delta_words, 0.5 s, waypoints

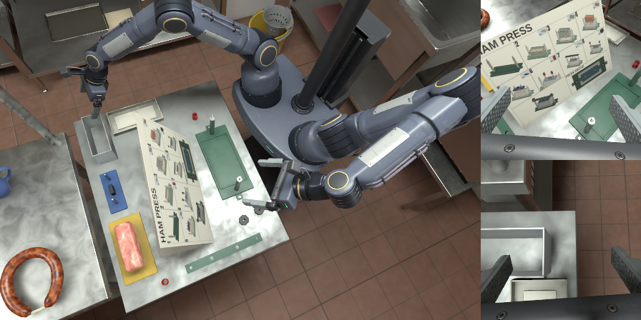R -451 977 584, -42 88 -22, -46 0 89, 110. L 112 736 229, -75 62 24, 38 11 92, 110. Base. Camera 1102, 9 93 36, 100 -10 0

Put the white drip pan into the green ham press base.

R right 103 down 1 near 8 tipnear 4 cw 3 tipleft 8 open 1 L right 0 B500500500
